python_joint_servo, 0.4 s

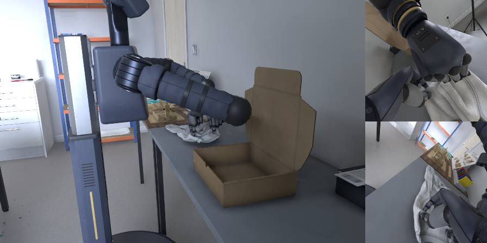R joints 67 26 -88 119 67 -56 2, 348 62 53, 0 0 -100, 1 100 0, 0, tips 15 39 123, 16 54 124, 7 45 63, -10 43 56, -22 42 51. L joints 86 42 -105 108 103 -42 -36, 444 61 53, 0 0 -100, 1 100 0, 0, tips 15 -40 123, 16 -56 124, 6 -45 63, -11 -43 56, -22 -42 51. Torso joints 637. Base. Camera -38 -1119 433, 27 93 -25, 96 -28 -4
right.servo_j([1.175, 0.457, -1.533, 2.070, 1.165, -0.974, 0.042])
right.gripper.move(0.000)
right.move_thumb(0.015, 0.039, 0.123)
right.move_index(0.016, 0.054, 0.124)
right.move_middle(0.007, 0.045, 0.063)
right.move_ring(-0.010, 0.043, 0.056)
right.move_little(-0.022, 0.042, 0.051)
left.servo_j([1.506, 0.733, -1.835, 1.877, 1.805, -0.725, -0.622])
left.gripper.move(0.000)
left.move_thumb(0.015, -0.040, 0.123)
left.move_index(0.016, -0.056, 0.124)
left.move_middle(0.006, -0.045, 0.063)
left.move_ring(-0.011, -0.043, 0.056)
left.move_little(-0.022, -0.042, 0.051)
torso.move(0.637)
base.move(0.000, 0.000, 0.000)

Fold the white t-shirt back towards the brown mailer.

right.servo_j([1.245, 0.404, -1.476, 2.077, 1.234, -1.041, 0.092])
right.move_thumb(0.019, 0.070, 0.107)
right.move_index(0.023, 0.026, 0.108)
right.move_little(-0.021, 0.041, 0.051)
left.servo_j([1.586, 0.789, -1.810, 1.915, 1.884, -0.794, -0.642])
left.move_thumb(0.018, -0.060, 0.114)
left.move_index(0.020, -0.037, 0.115)
left.move_ring(-0.011, -0.044, 0.056)
left.move_little(-0.021, -0.041, 0.052)
